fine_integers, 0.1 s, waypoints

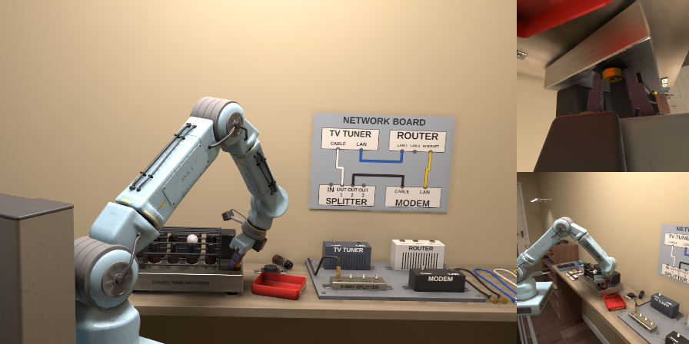R 593 9 81, -5 44 -90, -99 -11 0, 29. Base. Camera -660 -702 546, 88 46 -15, 47 -88 3
59306,897,8070,-20780,18676,4859,2860,0,0,0

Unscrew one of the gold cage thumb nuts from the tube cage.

59305,-620,8043,-19465,19843,4554,2860,12,19,4
